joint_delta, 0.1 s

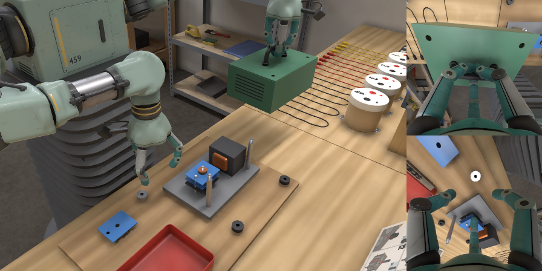R joints 92 29 -93 115 -122 104 119, 428 -86 118, 0 2 -100, -42 91 2, 75, tips 0 -46 146, 40 23 146, -39 23 146. L joints 121 49 -106 91 -111 121 -60, 501 316 295, 0 0 -100, 50 -86 0, 0, tips 0 4 146, 5 -5 146, -5 -4 147. Torso joints 333. Base. Camera 869 -458 632, -50 63 -60, 77 63 2

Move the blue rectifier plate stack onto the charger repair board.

R507434520388509522555501t500500500i500500500m500500500 L502499500499500502498548t500470477i466521464m536522462 B500500500
